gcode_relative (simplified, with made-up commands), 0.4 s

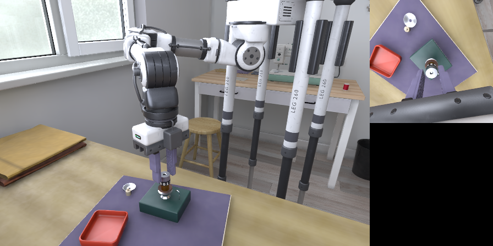R 719 149 102, -1 1 -100, -100 -4 1, 30. Camera 973 508 399, -61 -70 -38, -75 66 0

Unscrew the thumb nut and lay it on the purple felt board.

G91 G1 X-0.5 Y0.4 Z0.2 A-0.5 B0.3 C-47.5 S29.6
